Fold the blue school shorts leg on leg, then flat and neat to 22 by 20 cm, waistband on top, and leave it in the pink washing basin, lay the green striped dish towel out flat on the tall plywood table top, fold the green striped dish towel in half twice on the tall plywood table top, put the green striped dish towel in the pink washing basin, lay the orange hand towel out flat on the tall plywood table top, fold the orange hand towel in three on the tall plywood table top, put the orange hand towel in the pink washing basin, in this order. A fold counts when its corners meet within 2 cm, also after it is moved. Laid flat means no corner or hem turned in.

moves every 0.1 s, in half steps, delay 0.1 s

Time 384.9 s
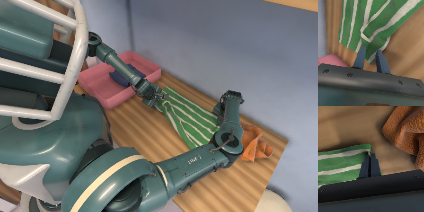C546 R584678385508599511571502430003e548608313 L504666419528587541452550428026e427589429

L524502526471486518500
L522502525471486518500
L521504524471486518500
L520506521472486516500
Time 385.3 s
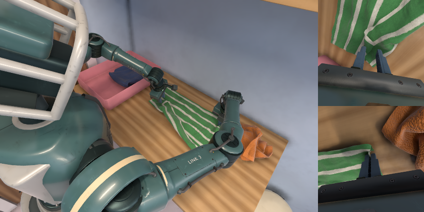C546 R584678385508599511571502430003e548608313 L509666425513596523455527415026e432590427

L520514521470484515500
L516524519471482513500
L511532513478486510500
L505534508484492507500
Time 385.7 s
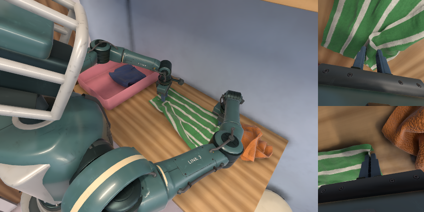C546 R584678385508599511571502430003e548608313 L513671428502600504463504407026e439597424

L502530504491496504500
L501524503
hold
L500504500
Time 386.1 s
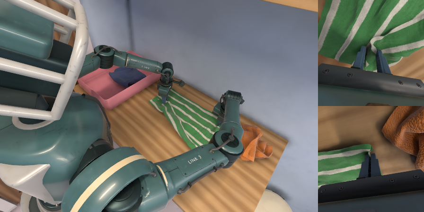C546 R584678385508599511571502430003e548608313 L513676429500600500465500406026e441600422

hold
hold
L498502499500500500495
L498502496500500500490
L498502496
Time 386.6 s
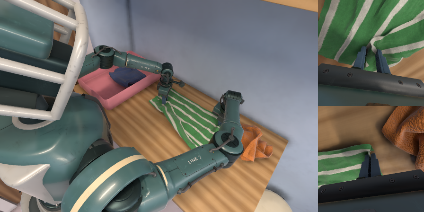C546 R584678385508599511571502430003e548608313 L513676428500600500465500406017e441600422

L499500497500500500494
L499500497
L499500495500500500497
L499500495
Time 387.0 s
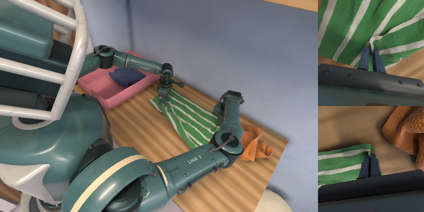C546 R584678385508599511571502430003e548608313 L513676428500600500465500406005e440600422

L498500496500500500497
L499500497
L499500497
L499500497
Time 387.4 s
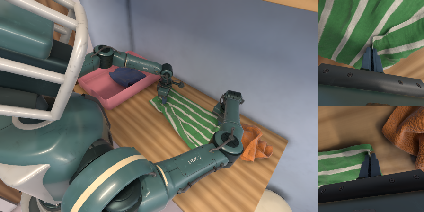C546 R584678385508599511571502430003e548608313 L512676427500600500465500406003e440600423

hold
L498500499
hold
hold
hold
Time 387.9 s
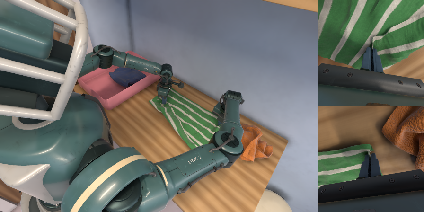C546 R584678385508599511571502430003e548608313 L512676427500600500465500406003e440600423

hold
L498490499500504500500
L493480496500508500500
L488470493500514500500
L485464491500518500500
L482462491500522500500e478470513
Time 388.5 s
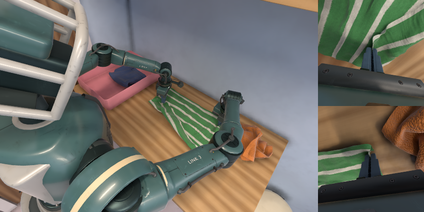C546 R584678385508599511571502430003e548608313 L510671425500600500458500409003e437597425

L478464489500526500500
L473468486499530502500
L472470485497528501500
L475476487497524501500
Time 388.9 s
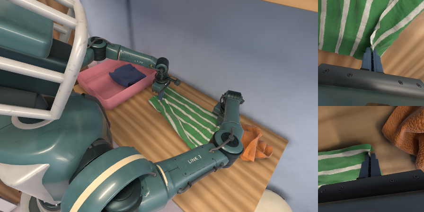C546 R584678385508599511571502430003e548608313 L505664423500600500441500419003e431591428

L480482490500518500500
L488492493500510500500
hold
hold
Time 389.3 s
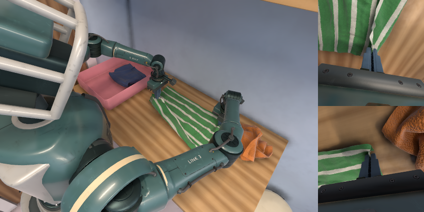C546 R584678385508599511571502430003e548608313 L502661421500600500433500426003e428590429

hold
L500500500
L498498499500504500500
L493496496499508502500
L486496489498516503500
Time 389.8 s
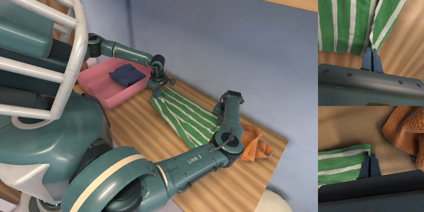C546 R584678385508599511571502430003e548608313 L501661421500600500431500427003e428590429

L479496485498524503500
L474494482497530505500
L470496480496534507500
L471498478496536507500
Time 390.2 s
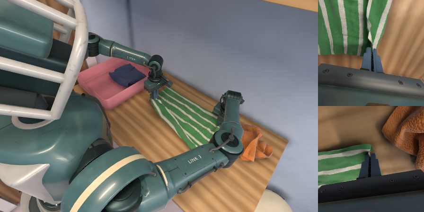C546 R584678385508599511571502430003e548608313 L497660418497600498420496441003e425589430

L471500478496538507500
L472502481495536509500
L474508482496536511500
L476516481496536514500
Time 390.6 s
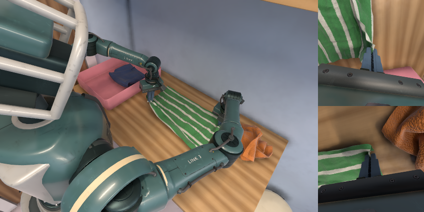C546 R584678385508599511571502430003e548608313 L491660414491600497407490465003e424589430

L477522479496536514500
L476524481496534514500
L478526482498534515500
L481526484499532518500
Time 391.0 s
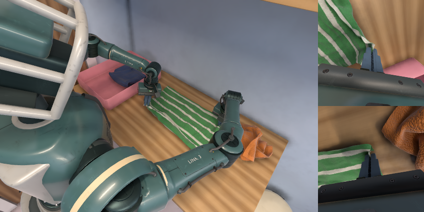C546 R584678385508599511571502430003e548608313 L486665410480598498403480490003e427592429

L487528487499526518500
L489526491500520516500e531504488
L491520492501516514500e526502488
L496510495499510509500
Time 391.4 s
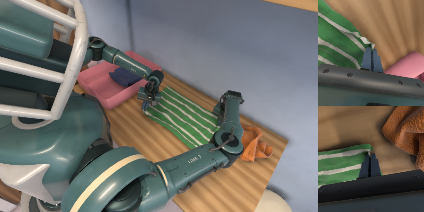C546 R584678385508599511571502430003e548608313 L483670407468595503406468507003e433593427

hold
hold
L500500500
hold
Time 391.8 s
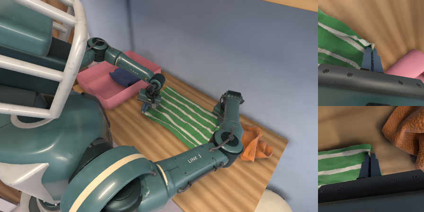C546 R584678385508599511571502430003e548608313 L482671406466594503407465510003e434594426

R500500500
R500504500
R501506498500500500510
R502506497500500500504
hold
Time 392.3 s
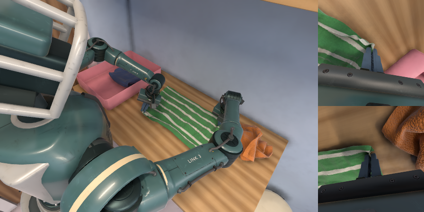C546 R584679385508599511571502430012e548608313 L482671407466594503407465510003e434594426

R505502496
R506500494500500500514
R507500492
R507500492500500500518
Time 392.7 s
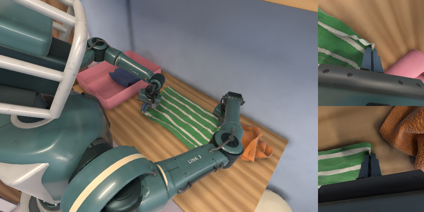C546 R585679384508599511571502430012e548608312 L482671407466594503407466510003e434594426

R506500494
R505498496500500500504
R502496497
R499490497
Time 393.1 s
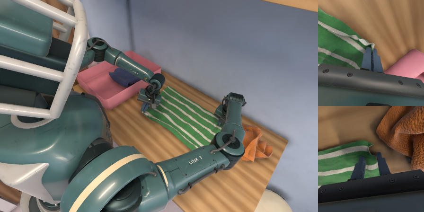C546 R587679383508599511571502430029e549608311 L482671407466594503407466510003e434594426

R498482496497500501500
R496474495
R492466493499500502500
R493464491498500503500
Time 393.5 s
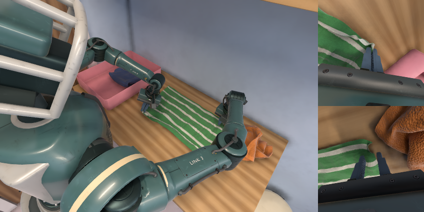C546 R586674382507599510571502430029e550606309 L482671407466594503407466510003e434594426

R495466492
R495476497
R497488498
hold
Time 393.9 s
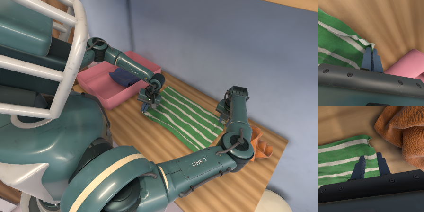C546 R585668381506599510571503430029e552603307 L482671407466594503407466510003e434594426

hold
hold
R495504509501498498496
R491506518502498497486
R487510525503500495500
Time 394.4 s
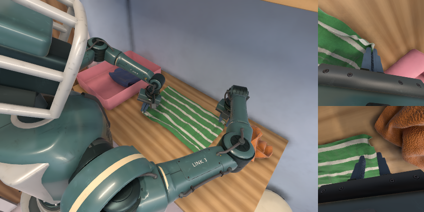C546 R584668382506599510572502431022e551604308 L482671406466594503407465510003e434594426

R487512530504502493490
R487516530505500491500
R495516525505500491494
R500518516506500494500
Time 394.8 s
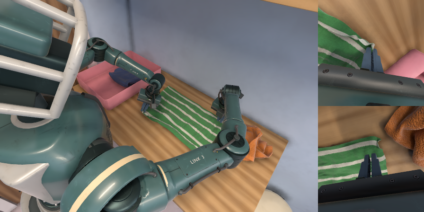C546 R582671388512598513572500430000e549605311 L482671407466594503407466510003e434594426

R504522512506500494500
R508524507506500494500
R508524507506500494500
R510520503506500494500
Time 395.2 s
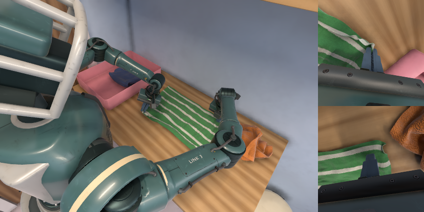C546 R583676390516597517572500430000e549608312 L482671407466594503407466510003e434594426

R512512503505500496500
R516506500505500496500
R522504499505500496500
R524502496505500496500
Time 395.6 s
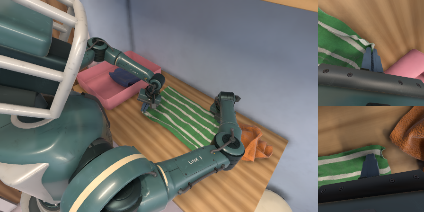C546 R585678391519596520572500430000e549609311 L482671407466594503407466510003e434594426

R524500496505500496500
R524500496503500495500
R525502497
R526502499
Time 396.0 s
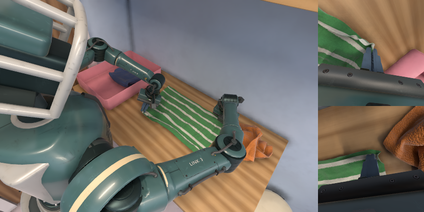C546 R591678389523595523572500430000e549609310 L482671407466594503407466510003e434594426

R523500500
R519498500
R512496500
R503486499
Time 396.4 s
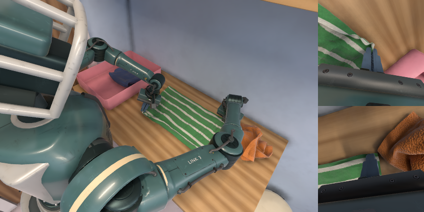C546 R595678389523595523572500430000e548609313 L482671407466594503407466510003e434594426

R497476498
R494470494
R492468493499500502510
R486470489494500506500
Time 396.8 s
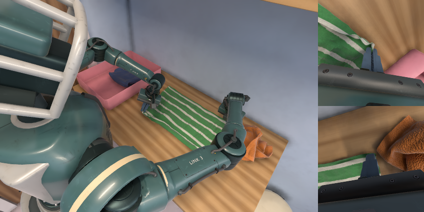C546 R595673389523595523572500430000e550606310 L482671407466594503407466510003e434594426

R481474484489500510516
R477478479488500512500
R472480476489500510505
R472484476490500508500
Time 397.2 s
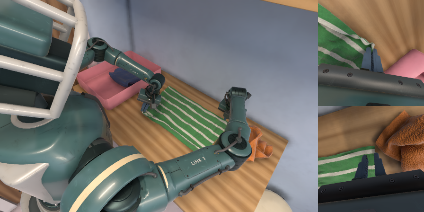C546 R590668385516597516572500430020e551603308 L482671407466594503407466510003e434594426

R478488482493500508500
R487494490
hold
hold
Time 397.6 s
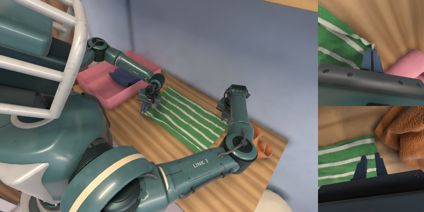C546 R586666382512598513572500430021e553602306 L482671407466594503407466510003e434594426

hold
R488500488497500501497
R473500475496500502492
R459502459495500504500
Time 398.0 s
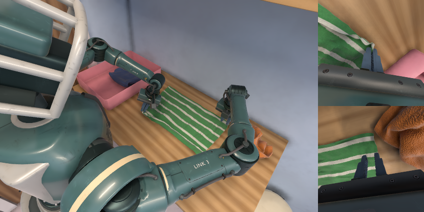C546 R584666380511599511572500430013e554602303 L482671407466594503407466510003e434594426

R449504449494500506496
R444504445493500508500
R442504444492502509500
R443508447491502507500
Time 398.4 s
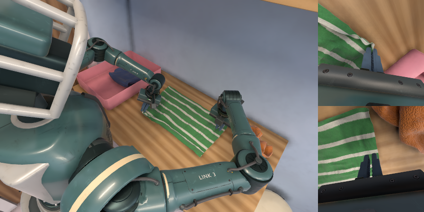C546 R572666369507600507571500430007e557602291 L482671407466594503407466510003e434594426

R445514448491500507493
R446524449493500508500
R449532453493500508500
R459532464494500506500
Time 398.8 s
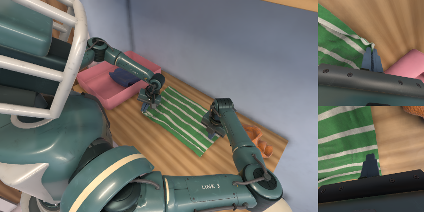C546 R561671358502600502571500430000e558604283 L482671406466594503407466510003e434594426

R472526474495500504500
R487514487498500503500
hold
R500500500
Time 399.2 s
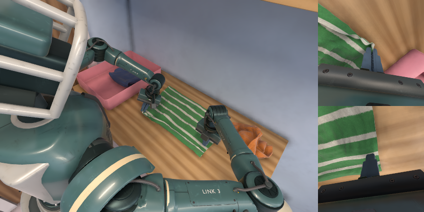C546 R557674355500600500571500430000e558606281 L482671407466594503407466510003e434594426

hold
L500500500501502498500
L500506500500502496500
L500510500499500490500
L500514500498500485500
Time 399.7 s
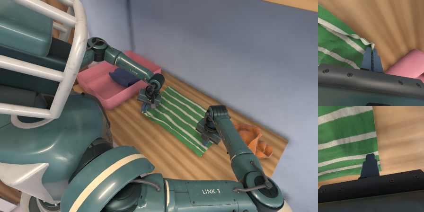C546 R557674355500600500571500430000e558606281 L482672407468595504406468511003e432594427

L503516499498502480500
L501514498499502478500
L501512498497500477500
L500510500497500477500
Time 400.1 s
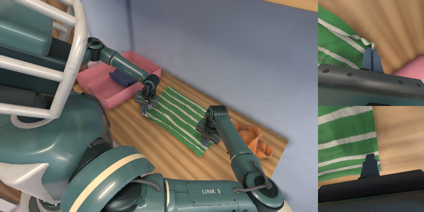C546 R557674355500600500571500430000e558606281 L483675406482598503402482512003e425595430

L500508500496500479500
L503504499497500482500
L503502499499500486500
L500502500500500493500
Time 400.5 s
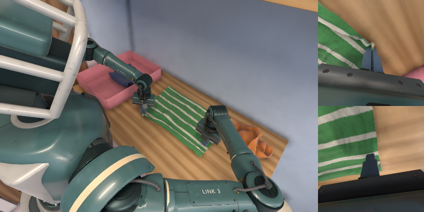C546 R557674355500600500571500430000e558606281 L483676407496600501401496512003e418596432

hold
L500500500
hold
hold
hold
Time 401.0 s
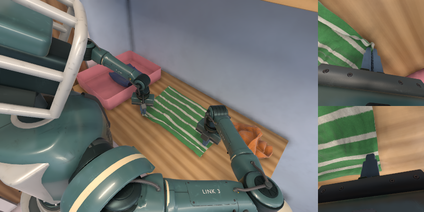C546 R557674355500600500571500430000e558606281 L483677406498600501401498512003e418596432

L500502500
hold
L500504500
hold
hold
hold
L500504500
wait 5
L498504499500500500510
L497504501500500500506
L495504501500500500508
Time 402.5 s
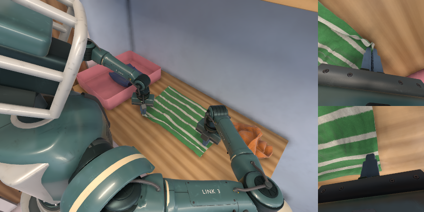C546 R557674355500600500571500430000e558606281 L483677406498600501401498512008e418596432

L495500501
L493500500500500500506
L495502501
L495504501500500500505
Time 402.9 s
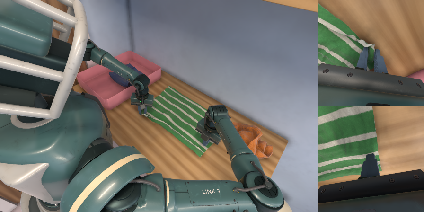C546 R557674355500600500571500430000e558606281 L482677407498600501401498512018e417596432

L494504499
L494504499500500500505
L493504500
L495504501
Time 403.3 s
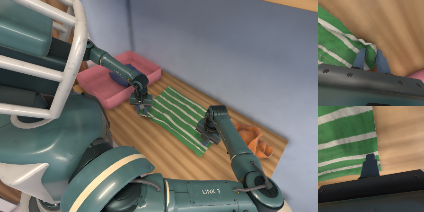C546 R557674355500600500571500430000e558606281 L481677407499600501401499512028e415596432

L496504500499500502497
hold
L497504501500500500490
hold
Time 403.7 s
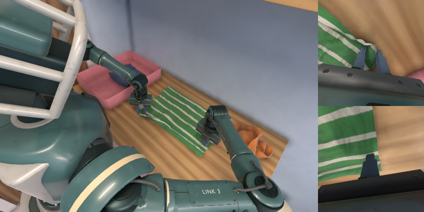C546 R557674355500600500571500430000e558606281 L480677407499600501401499512021e415596432

L498504499499500502510
L498504499
hold
hold
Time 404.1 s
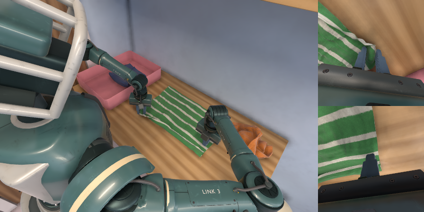C546 R557674355500600500571500430000e558606281 L480677407499600500401499512027e415596432

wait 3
L498504499500500500504
L496504500
L495504501500500500505
L495504501
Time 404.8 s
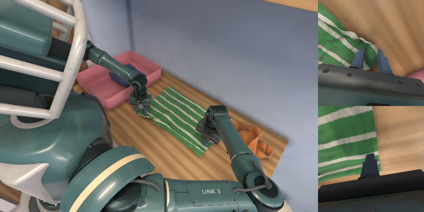C546 R557674355500600500571500430000e558606281 L480677407499600501401499512035e414596433

L496504500501500503504
L493504500
hold
hold
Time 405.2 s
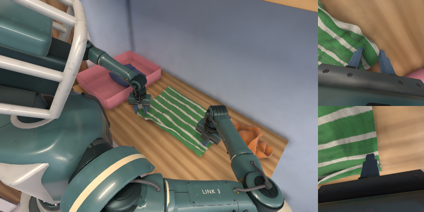C546 R557674355500600500571500430000e558606281 L479677407499600501401499512040e414596433

hold
hold
R490496508
R479490515501504503500
R466484526502506504500
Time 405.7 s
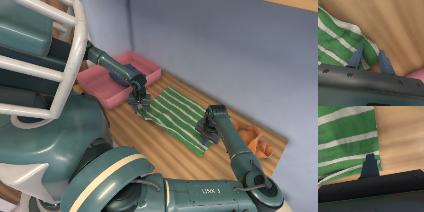C546 R555673356499600500570501429000e558606282 L479677407499600501401499512040e414596433

R456480534504508505500
R450480540504508505500
R451482538504510505500
R451488538504510505500
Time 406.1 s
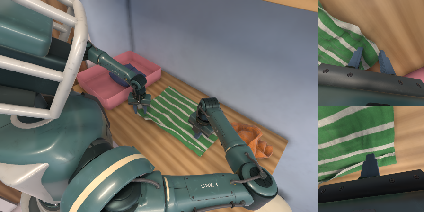C546 R545669364496600503566505425000e557606288 L479677407499600501401499512040e414596433

R449492539506508506500
R445498542504510505500
R444502543504510505500
R441506548504510505500e486502550
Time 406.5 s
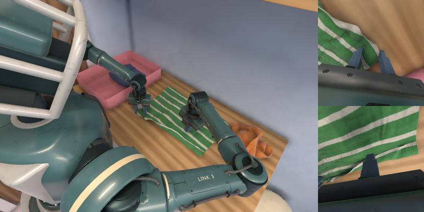C546 R534669373493600507560510421000e555607296 L479677407499600501401499512040e414596433

R439506547503512507500e484506551
R444506543501512505500
R450508537502510504500
R466512526502508504500
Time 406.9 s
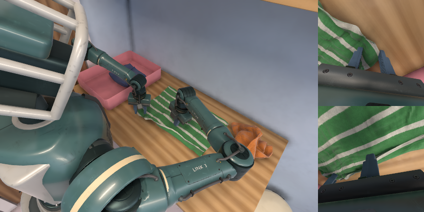C546 R522670382490599509553513416000e551609306 L479677407499600501401499512040e413597433

R477516514502506504500
R488522509
R491526504
R493526503
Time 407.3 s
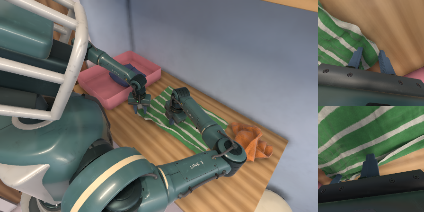C546 R519674384489599510550515415000e549612308 L479677407499600501401499512040e413597433

R494522499
R494514494
R494506487
R493502480
